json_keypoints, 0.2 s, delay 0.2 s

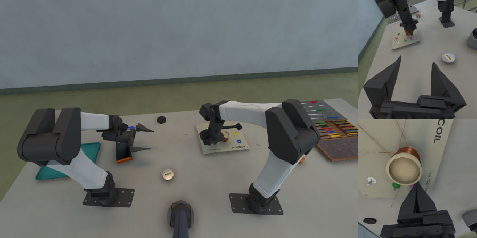R 328 -174 29, -5 5 -100, -91 -42 2, 0. L 265 146 129, 6 -94 -33, -90 9 -42, 75. Camera -81 3 645, 68 3 -73, 4 -100 0
{"right": {"points": [333.7, -180.2, 148.3, 336.8, -170.0, 28.3, 318.6, -178.3, 28.8]}, "left": {"points": [257.2, 259.3, 168.0, 221.9, 150.3, 108.6, 307.6, 142.1, 148.7]}}

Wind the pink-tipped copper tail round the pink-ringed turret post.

{"right": {"points": [368.6, -163.5, 146.7, 352.9, -158.8, 27.4, 335.2, -167.3, 31.1]}, "left": {"points": [257.4, 259.3, 168.0, 221.9, 150.4, 108.6, 307.7, 142.0, 148.6]}}
